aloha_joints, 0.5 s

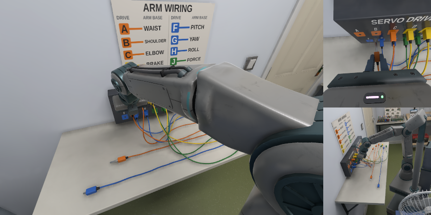R joints -21 -1 26 103 -13 51 25, 418 330 134, 44 22 -87, 46 -89 1, 15. Torso joints 356. Base. Head 6 36. Camera 11 160 463, 81 9 -58, 11 -99 0
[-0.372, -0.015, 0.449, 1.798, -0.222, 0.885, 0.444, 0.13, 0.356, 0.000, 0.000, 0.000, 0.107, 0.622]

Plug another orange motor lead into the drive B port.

[-0.375, 0.033, 0.452, 1.758, -0.264, 0.882, 0.478, 0.00, 0.356, 0.000, 0.000, 0.000, 0.106, 0.622]
